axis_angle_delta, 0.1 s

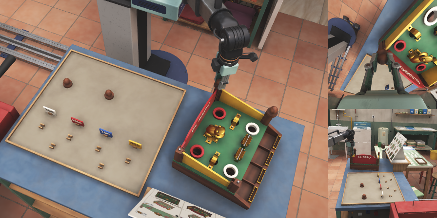R 438 -482 183, 0 0 -100, 59 -80 0, 25. Base. Camera 468 -1203 1147, -16 48 -86, 93 37 4

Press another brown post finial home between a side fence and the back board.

position: 0.0 0.0 -0.7; gripper: 1.5
base: 0.0 0.0 0.0
